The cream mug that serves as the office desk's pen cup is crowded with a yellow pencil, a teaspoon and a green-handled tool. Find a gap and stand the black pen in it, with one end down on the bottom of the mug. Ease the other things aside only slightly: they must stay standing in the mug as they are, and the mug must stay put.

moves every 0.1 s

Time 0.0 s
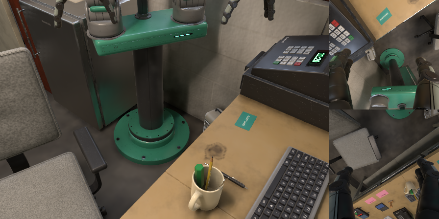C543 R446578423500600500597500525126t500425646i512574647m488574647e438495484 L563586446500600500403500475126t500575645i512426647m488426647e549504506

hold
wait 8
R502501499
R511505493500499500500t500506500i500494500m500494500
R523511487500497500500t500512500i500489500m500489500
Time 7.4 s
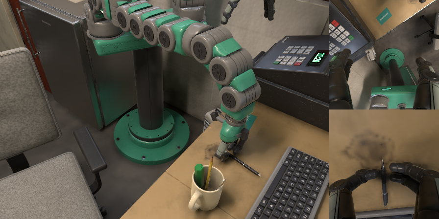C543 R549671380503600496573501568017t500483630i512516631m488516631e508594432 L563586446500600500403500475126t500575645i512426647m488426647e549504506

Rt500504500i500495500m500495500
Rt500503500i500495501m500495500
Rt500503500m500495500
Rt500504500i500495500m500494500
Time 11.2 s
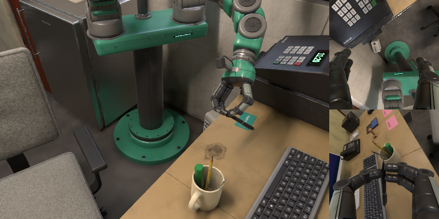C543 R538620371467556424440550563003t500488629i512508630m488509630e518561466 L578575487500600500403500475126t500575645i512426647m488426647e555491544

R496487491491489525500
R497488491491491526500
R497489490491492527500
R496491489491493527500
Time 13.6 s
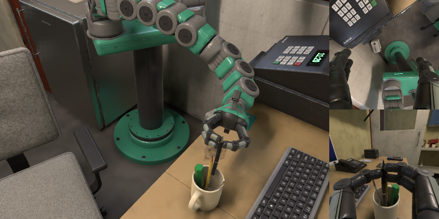C543 R530623349458492410410494543003t500488629i512508630m488509630e521601454 L578575487500600500403500475126t500575645i512426647m488426647e555491544

R499525499
R499525498
R498524498
R498522499
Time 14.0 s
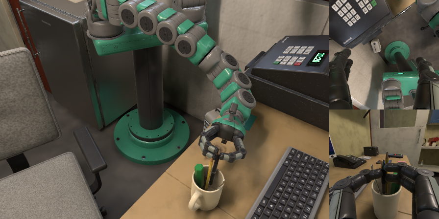C543 R530633348458492410410494543003t500488629i512508630m488509630e521610452 L578575487500600500403500475126t500575645i512426647m488426647e555491544

R499519499
R500513499
R500507499
R500505500e497507499
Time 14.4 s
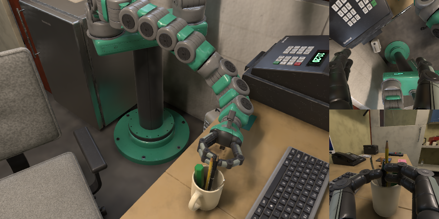C543 R530639348458492410410494543003t500488629i512508630m488509630e521615452 L578575487500600500403500475126t500575645i512426647m488426647e555491544

R500505500
hold
hold
hold
Rt500502499i500498499m500498499
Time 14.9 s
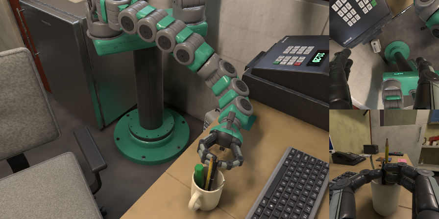C543 R530640348458492410410494543003t500488629i512508630m488509630e521617451 L578575487500600500403500475126t500575645i512426647m488426647e555491544

Rt500500501i500499500m500499500
Rt500499500i500501500m500501500
Rt500498500i500502500m500502500
Rt500498499i500503500m500503500
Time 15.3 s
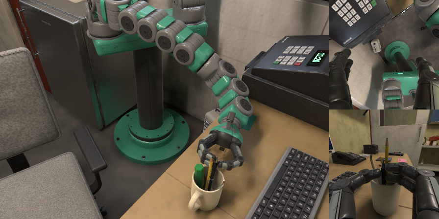C543 R530640348458492410410494543007t500486630i512510630m488510631e521617451 L578575487500600500403500475126t500575645i512426647m488426647e555491544

Rt500497500i500503500m500503500
Rt500492500i500509500m500509500
Rt500491501i500510500m500510500
Rt500494500i500509500
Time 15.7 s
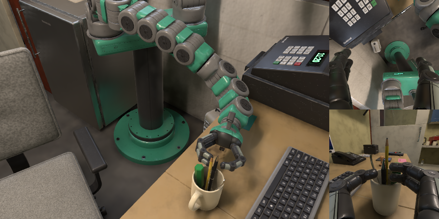C543 R530640348458492410410494543023t500478630i512518630m488519631e521617451 L578575487500600500403500475126t500575645i512426647m488426647e555491544

Rm500505500
hold
hold
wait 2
R500496501
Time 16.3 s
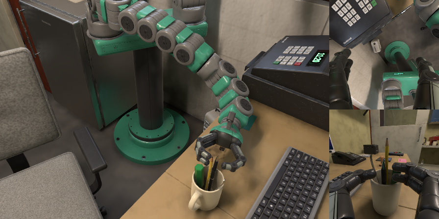C543 R530640348458492410410494543028t500477630i512522630m488522631e521617451 L578575487500600500403500475126t500575645i512426647m488426647e555491544

R501488501
R502478503
R504470507
R507467514
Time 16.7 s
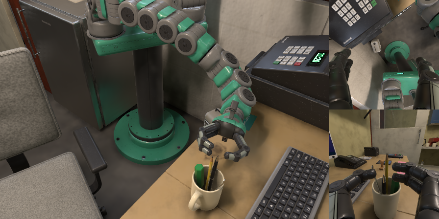C543 R531632349458492410410494542028t500477630i512522630m488522631e522609453 L578575487500600500403500475126t500575645i512426647m488426647e555491544

R511469522e508471519
R515472530e510474524
R517481535e512480528
R518489537e513487528
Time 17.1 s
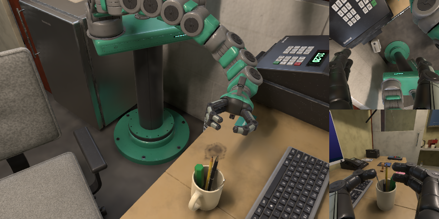C543 R537621363459492409409494542028t500477630i512522630m488522631e525597463 L578575487500600500403500475126t500575645i512426647m488426647e555491544

R515493534
R511497525
R505499512
hold
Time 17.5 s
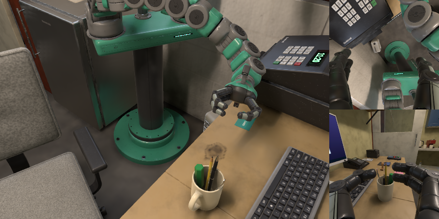C543 R541619371458492410410494542028t500477630i512522630m488522631e529594471 L578575487500600500403500475126t500575645i512426647m488426647e555491544

hold
hold
hold
hold
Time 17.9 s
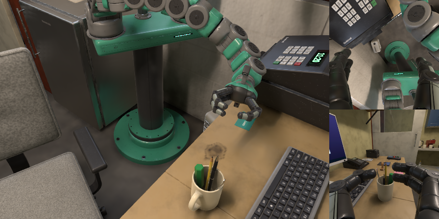C543 R541619371458492410410494543028t500477630i512522630m488522631e529594471 L578575487500600500403500475126t500575645i512426647m488426647e555491544

hold
hold
hold
hold
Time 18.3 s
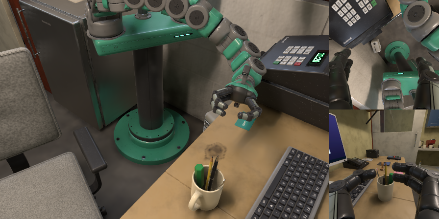C543 R541619371458492410410494543028t500477630i512522630m488522631e529595471 L578575487500600500403500475126t500575645i512426647m488426647e555491544

done
